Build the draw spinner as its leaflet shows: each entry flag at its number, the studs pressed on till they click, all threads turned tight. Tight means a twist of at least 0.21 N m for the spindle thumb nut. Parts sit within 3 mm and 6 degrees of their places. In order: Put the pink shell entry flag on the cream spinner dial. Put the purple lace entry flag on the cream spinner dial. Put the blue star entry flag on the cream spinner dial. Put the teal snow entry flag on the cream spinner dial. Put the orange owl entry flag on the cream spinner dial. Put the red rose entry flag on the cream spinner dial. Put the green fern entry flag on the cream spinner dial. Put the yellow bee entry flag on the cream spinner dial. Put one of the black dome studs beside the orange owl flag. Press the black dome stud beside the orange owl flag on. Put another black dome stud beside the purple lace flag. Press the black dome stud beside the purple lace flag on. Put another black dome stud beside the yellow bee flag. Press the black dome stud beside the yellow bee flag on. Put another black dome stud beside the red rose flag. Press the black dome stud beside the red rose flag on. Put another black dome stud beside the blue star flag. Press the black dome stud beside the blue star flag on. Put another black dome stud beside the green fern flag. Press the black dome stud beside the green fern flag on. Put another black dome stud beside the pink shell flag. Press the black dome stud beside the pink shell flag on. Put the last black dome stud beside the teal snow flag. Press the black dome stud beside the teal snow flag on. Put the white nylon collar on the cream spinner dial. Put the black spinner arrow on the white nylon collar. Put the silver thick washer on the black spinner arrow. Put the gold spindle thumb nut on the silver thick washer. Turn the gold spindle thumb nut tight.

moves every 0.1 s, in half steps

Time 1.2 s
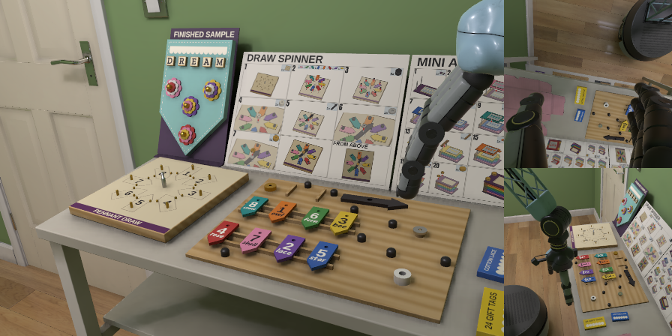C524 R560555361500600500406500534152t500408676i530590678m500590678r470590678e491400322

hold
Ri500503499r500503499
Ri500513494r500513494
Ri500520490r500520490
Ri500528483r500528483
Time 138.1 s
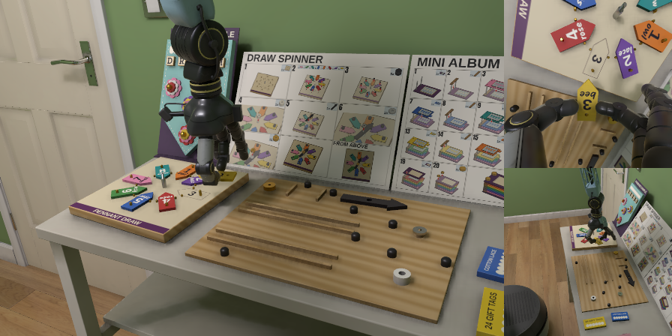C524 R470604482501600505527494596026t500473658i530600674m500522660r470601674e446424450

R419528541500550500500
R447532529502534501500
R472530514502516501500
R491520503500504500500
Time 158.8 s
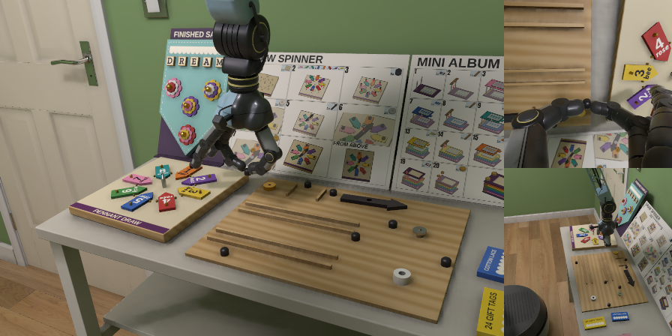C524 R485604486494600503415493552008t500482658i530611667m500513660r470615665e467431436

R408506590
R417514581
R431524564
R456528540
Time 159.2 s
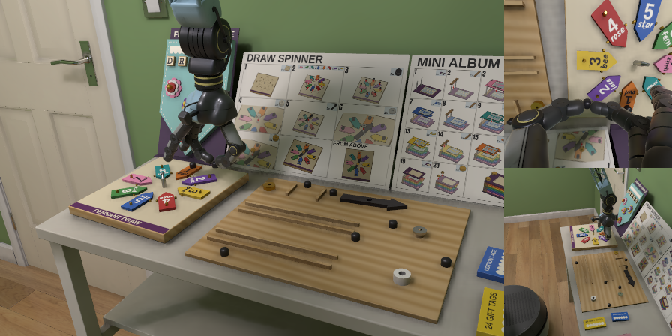C524 R467607503494600503415494552008t500482658i530611667m500513660r470615665e453435448

R479526520
R494518506
hold
hold
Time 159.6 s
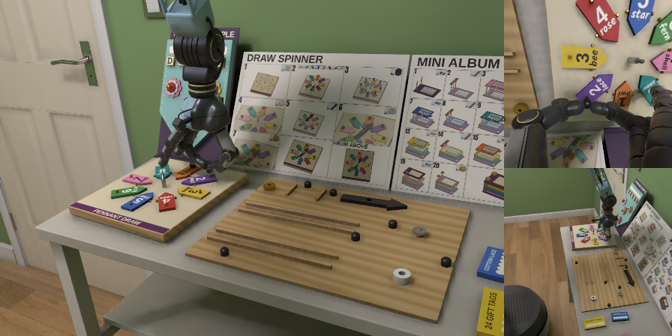C524 R464611505494600503415493552008t500482658i530611667m500513660r470615665e451439450

hold
hold
hold
hold
R499500497
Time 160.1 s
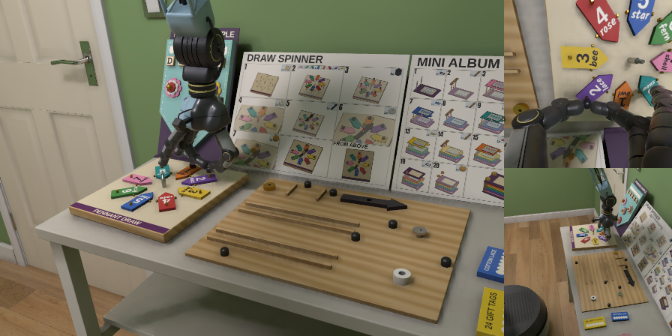C524 R464610505494600503415493552008t500482658i530611667m500513660r470615665e451439450

R497500497
R496504499
R498508499
R500510500
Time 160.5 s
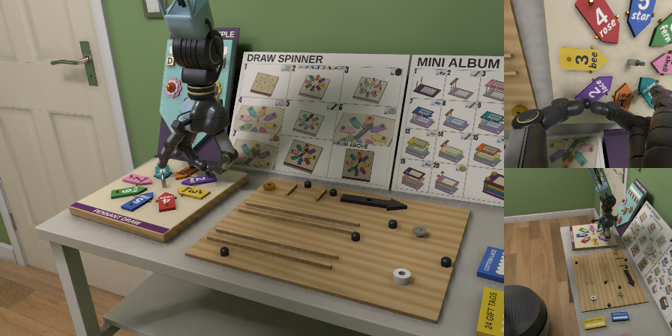C524 R464612505494600503415493552008t500482658i530611667m500513660r470615665e451440451

R500508500
R500508500
R500506500
hold
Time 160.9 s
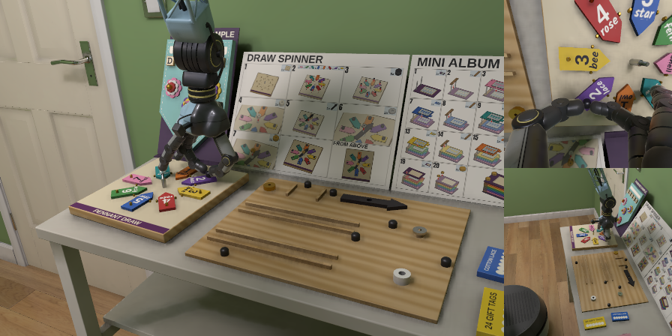C524 R464613505494600503415493552008t500482658i530611667m500513660r470615665e451441451

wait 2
Rt500501499m500498499r500501499
R500496500t500499500m500499500r500501500
R500488500m500501500
R497482501t500499500r500501499
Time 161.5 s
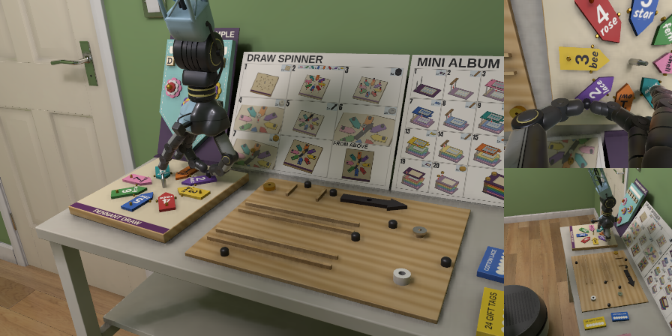C524 R464612505494600503415493552009t500481658i530611667m500513660r470614666e451440451

R482486511t500498500m500502500r500500501
R465494524t500496500i500507495m500506500r500505496
R459502529i500510493m500506500r500506495
R462506526i500510492r500505496
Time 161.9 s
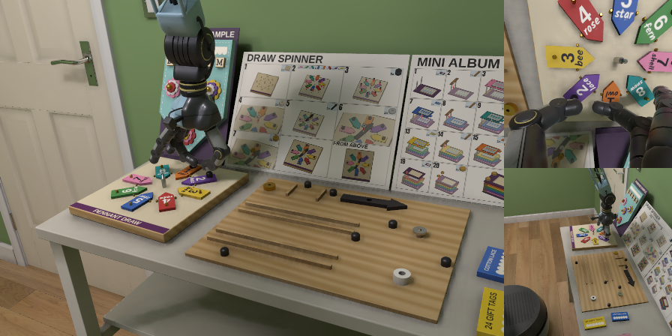C524 R458610509494600503415493552016t500478658i530617664m500518660r470616664e447439453

R479512512t500499500i500507494r500508493
R492518504r500505496
R500524500i500503498r500505496
R500526500
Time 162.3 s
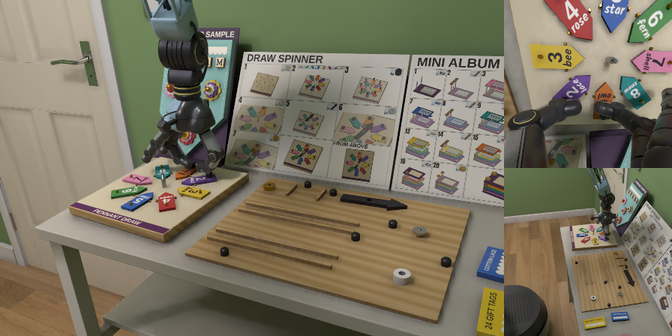C524 R455613511495600503415494552019t500478657i530624658m500520660r470622659e444442455

R500534500t500500501
R500540500r500502498
R497544501t500498503
R497544501r500503497
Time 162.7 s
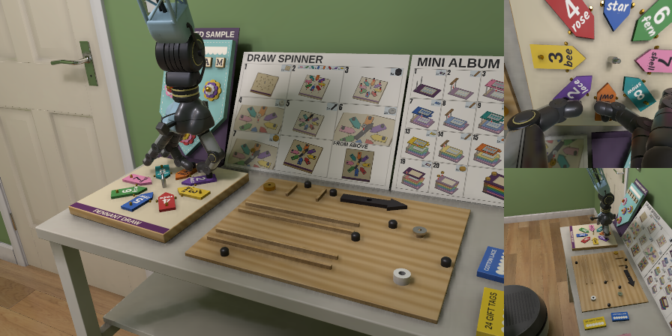C524 R456614510498600502415498553017t500480654i530624657m500520660r470622659e441443457

R497544501t500497505
Rt500497506
Rt500496507
hold
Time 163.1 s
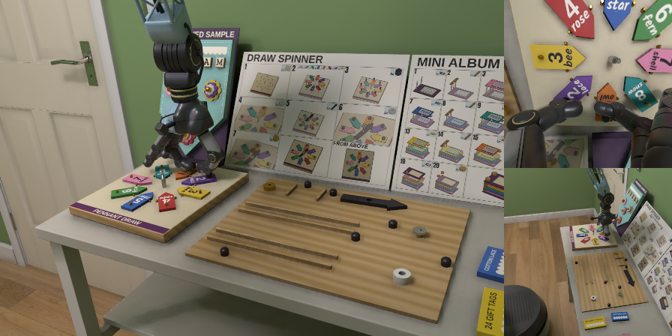C524 R456614511500600501416499554017t500480654i530624657m500520660r470622659e439443458

Rt500495508
R497544501t500495508
R497546501t500495509
R497548501t500494509
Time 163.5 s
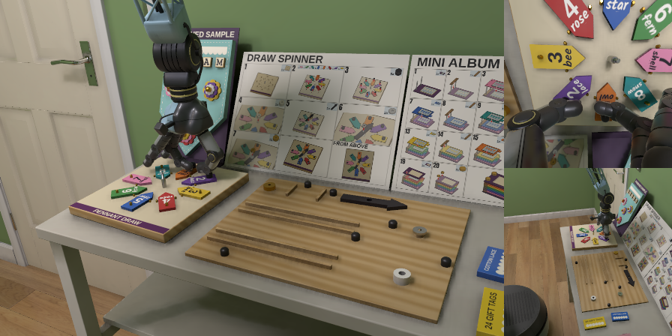C524 R455614511500600501416499554017t500479656i530624657m500520660r470622659e438443458

hold
hold
R498534499t500493509
R498518499
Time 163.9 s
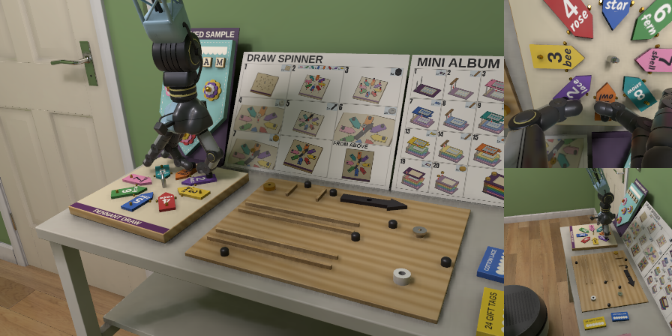C524 R455614511500600501416500554018t500479657i530624657m500520660r470622659e438442458

R501502498t500494507
R503488499
R508476494t500496503
R515466486504496508500t500499499
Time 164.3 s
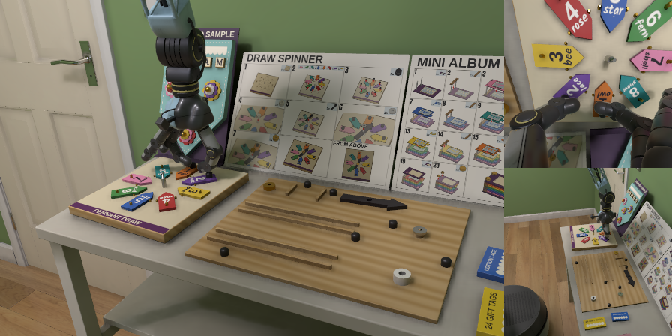C524 R455611511496600503415495552023t500474664i530624657m500520660r470622659e443439455

R534464467503494505500t500503495
R559466447501490503500t500504494
R580478427500488500500e565474449
R596490415500486500500e571484441
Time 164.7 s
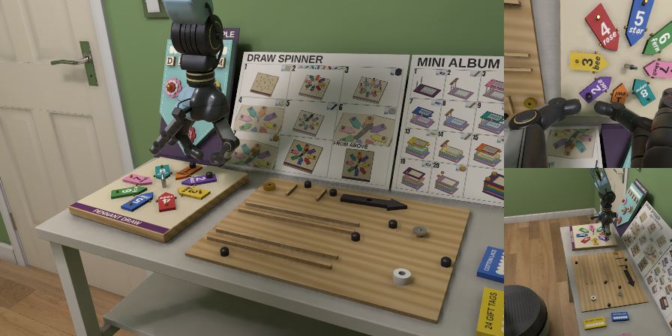C524 R467604500494600504412493546020t500477659i530624657m500520660r470622659e455432446

R600498410499484502500
R600500410499484502500
R600500410500486500500
R598502410500486500500
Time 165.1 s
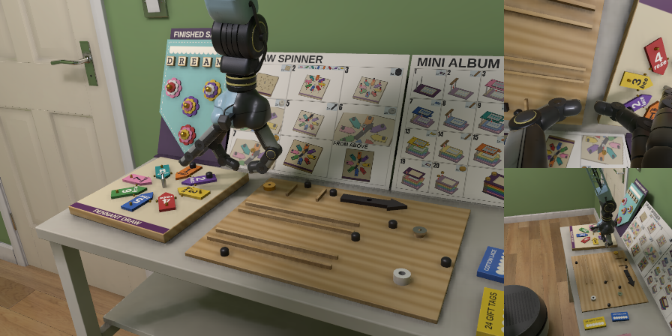C524 R486603484493600503407492537019t500478658i530624657m500520660r470622659e472431431

R598502410498486499500
R600502410498484499500
R600500412500484500500
R598502410500486500500
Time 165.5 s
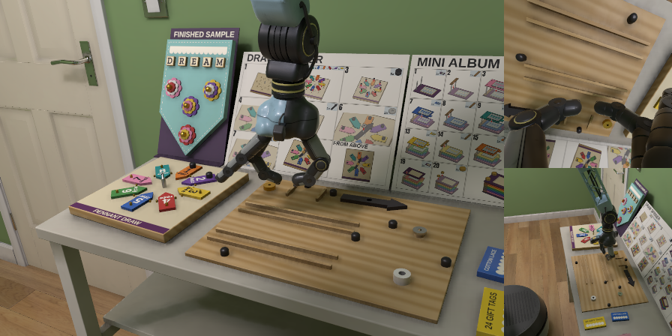C524 R510603462493600502403493524019t500478658i530624657m500520660r470622659e486433413

R598506410500486500500
R595512413501486498500e543524426
R583526426501488498500
R565540441500490500500
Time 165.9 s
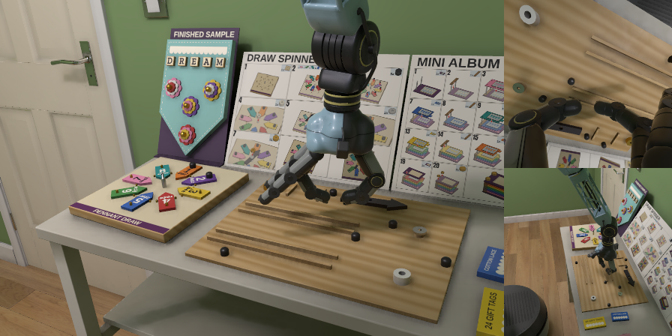C524 R531606444493600501401493514019t500478658i530624657m500520660r470622659e496438396

R538544466498494499500
R517536487
R503520497
R500506500501500498500
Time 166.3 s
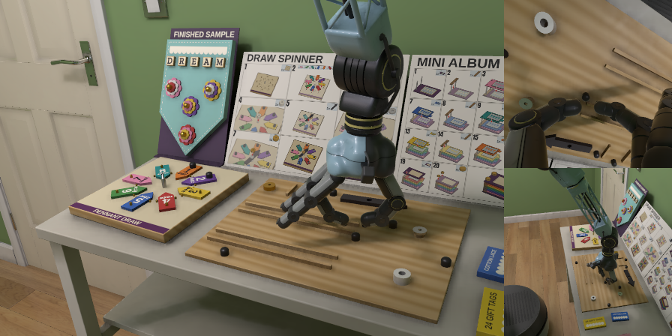C524 R536614440492600500401492511019t500478658i530624657m500520660r470622659e499447393

hold
hold
hold
hold
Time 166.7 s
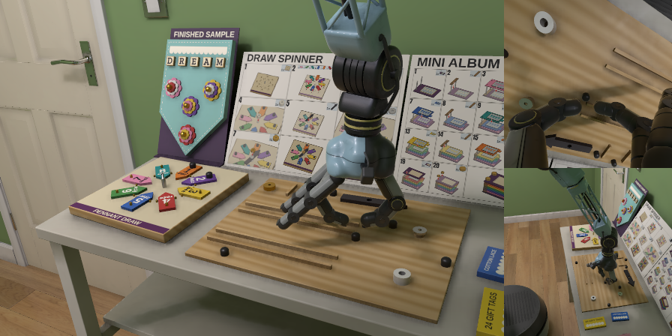C524 R536614440493600501401493511019t500478658i530624657m500520660r470622659e499447393

hold
R500510500
R500520500
R501524498
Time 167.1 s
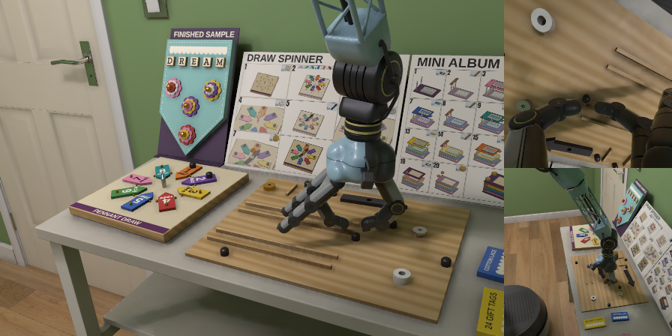C524 R536616440493600501401493511019t500478658i530624657m500520660r470622659e499449393

R501522498t500501500m500498500r500502498
R500514500t500500499m500499499
R499508502t500501499i500498502m500497498r500500499
R498504499t500501500i500500499m500498500r500503497
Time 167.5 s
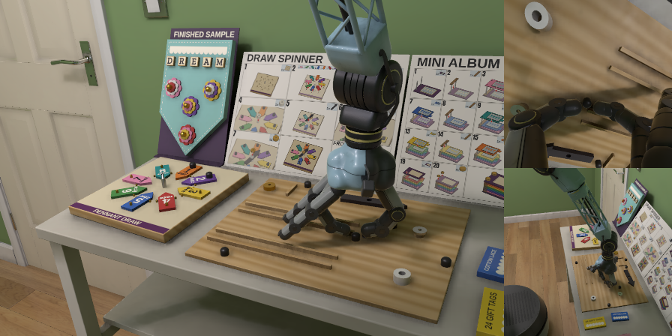C524 R536619440493600501401493511017t500478658i530624658m500518659r470621661e499452393

R498504499t500504500m500496500
Rt500504500m500496501
Rt500505500m500495500
Rt500504500m500495500
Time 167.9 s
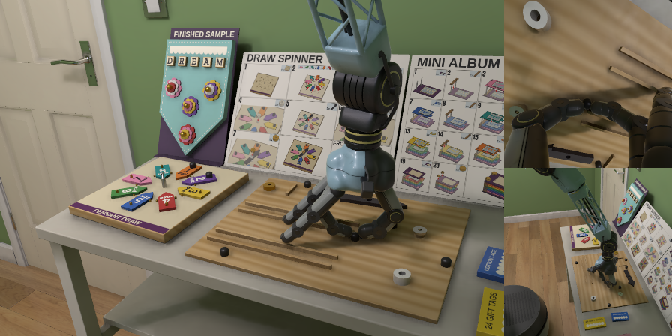C524 R536620440493600501401493511009t500482658i530619662m500514660r470621661e499452393

Rt500501500m500499500
R500498500t500500499i500504496m500497498r500503498
R498486499i500501499r500500499
R495468503t500502499i500499500m500496498r500498502
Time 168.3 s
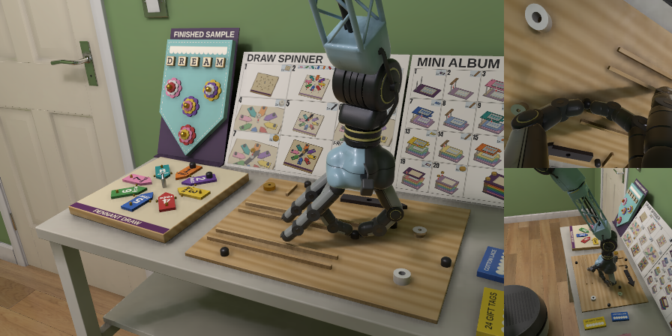C524 R536618439493600501401493511009t500481658i530617663m500513660r470621660e499451393

R479446512r500494505
R460432527500498500500i500501499r500492506
R428440546500496500500r500497502
R403458561
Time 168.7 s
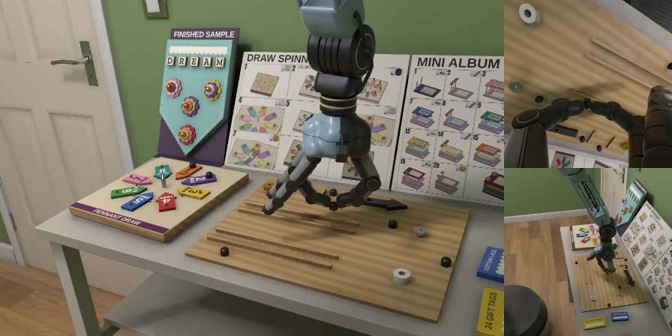C524 R524605447493600501401493510008t500482658i530613667m500513660r470611668e496437397

R392478568499496502500
R389492569
R387500569499496502500
R387500569500496500500
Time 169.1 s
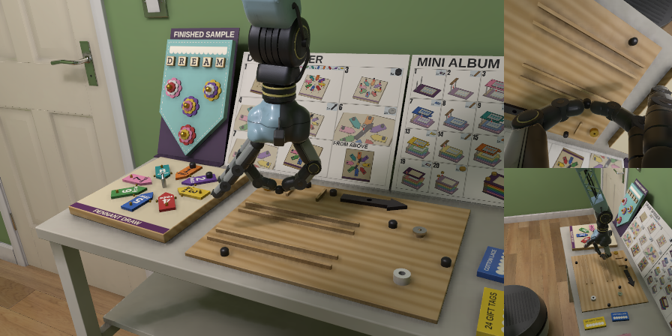C524 R500603461493600501401493507008t500482658i530613667m500513660r470612668e485430413

R387500571500496500500i500503497r500505496
R387500571499496502500e431490585
R389502569499496502500e430496580
R392506568500496500500e431498572
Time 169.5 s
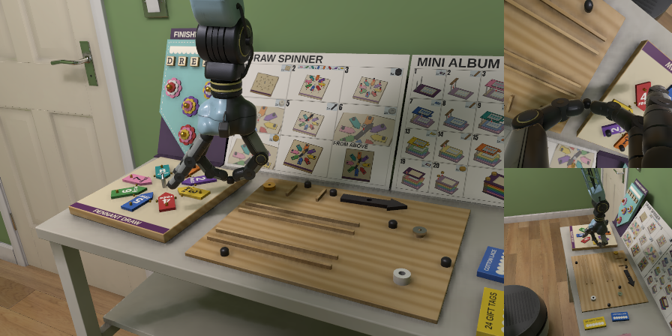C524 R476604476493600500400493505008t500482658i530611668m500513660r470612667e471427431

R403514561500496500500
R420522552
R450530532500498500500
R475530513
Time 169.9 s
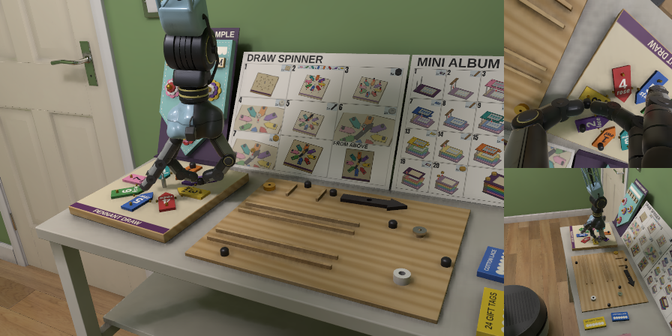C524 R461609485493600500400493503008t500482658i530611668m500513660r470612667e459431443

R492516504
hold
R500500500
hold
hold
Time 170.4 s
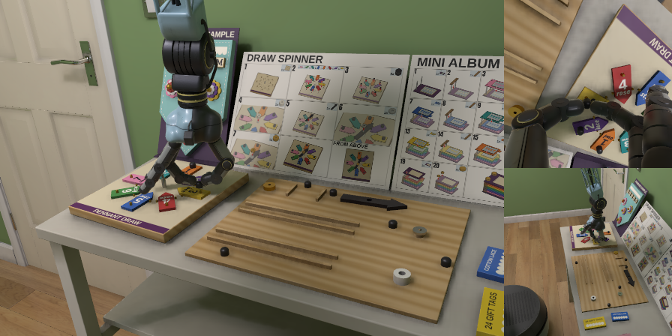C524 R461610485493600500400493503008t500482658i530611668m500513660r470612667e458433444

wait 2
R501502498
R501504498
R501506498
R500508500
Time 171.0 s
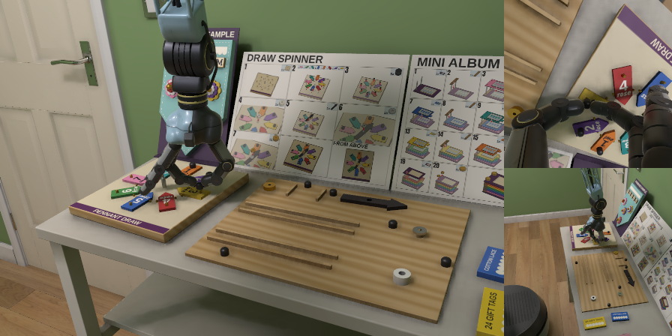C524 R461611485493600500400493503008t500482658i530611668m500513660r470612667e459434444

R500510500
R500510500
R500508500
hold
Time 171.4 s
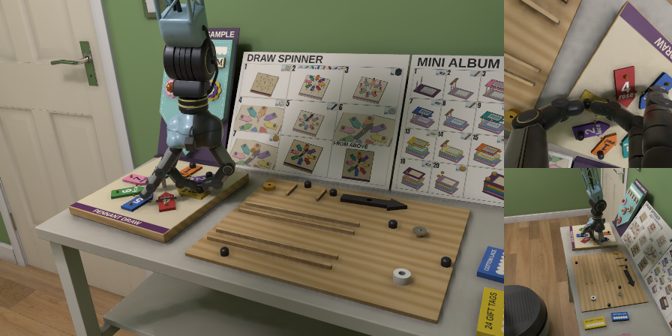C524 R461613485493600500400493503008t500482658i530611668m500514660r470612667e459436444

R500502500
hold
hold
hold
Rt500501499i500503498m500498499r500502498
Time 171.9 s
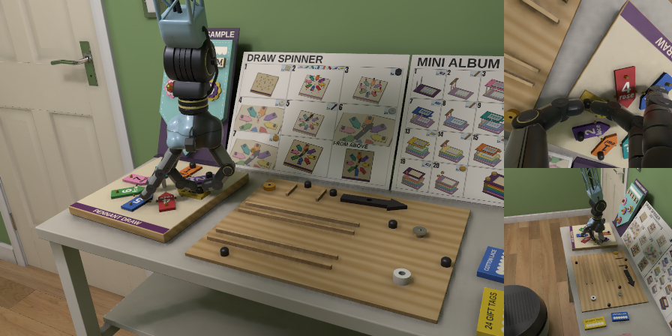C524 R461614485493600500400493503008t500482658i530611668m500514660r470612667e459436444

R500496500t500500499i500501500m500499500r500501500
R500488500t500499500m500501500
R496482499
R477484501t500498500m500502500r500500501
